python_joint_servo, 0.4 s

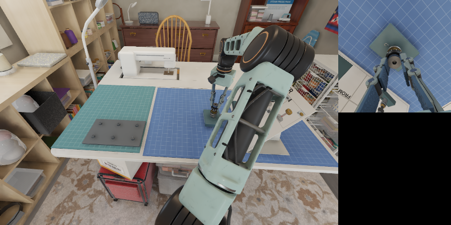R joints 79 42 36 76 -26 69 31, 348 -489 123, 0 -2 -100, 95 32 -1, 25. Torso joints 232. Base. Camera -12 85 616, 60 -45 -66, -60 -80 0
arm.servo_j([1.372, 0.735, 0.636, 1.328, -0.453, 1.210, 0.536])
arm.gripper.move(0.025)
torso.move(0.232)
base.move(0.000, 0.000, 0.000)

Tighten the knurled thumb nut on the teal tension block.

arm.servo_j([1.381, 0.740, 0.651, 1.328, -0.463, 1.213, 0.448])
arm.gripper.move(0.000)
